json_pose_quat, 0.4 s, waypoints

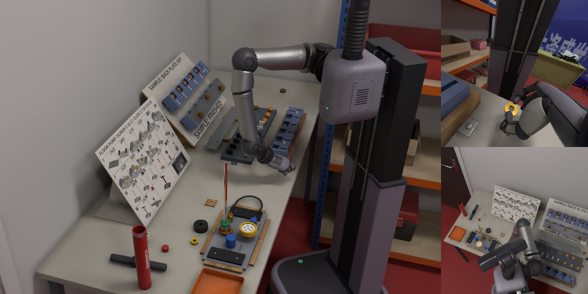R 205 -101 35, -34 -41 -85, -77 64 0, 10, tips 15 22 91, 15 53 92, 5 37 54, -8 35 49. Base. Camera 883 1351 1126, -24 -81 -53, -96 28 0
{"arm": {"position": [0.205, -0.101, 0.035], "rotation": [0.250, 0.411, -0.869, 0.117], "gripper": 0.010, "thumb": [0.015, 0.022, 0.091], "index": [0.015, 0.053, 0.092], "middle": [0.005, 0.037, 0.054], "ring": [-0.008, 0.035, 0.049]}, "base": [0.000, 0.000, 0.000]}

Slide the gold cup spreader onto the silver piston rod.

{"arm": {"position": [0.249, -0.065, 0.081], "rotation": [0.258, 0.285, -0.919, 0.085], "gripper": 0.007, "thumb": [0.015, 0.023, 0.090], "index": [0.016, 0.049, 0.090], "middle": [0.005, 0.037, 0.056], "ring": [-0.008, 0.035, 0.051]}}
